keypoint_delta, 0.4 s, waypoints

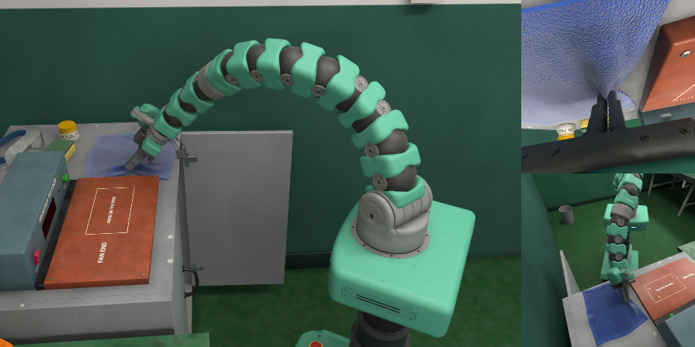R -354 845 1289, -66 75 -4, 6 0 -100, 4. Camera 1664, 1 56 83, 100 -2 0

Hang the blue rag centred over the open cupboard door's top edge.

R505465510500501499498501508
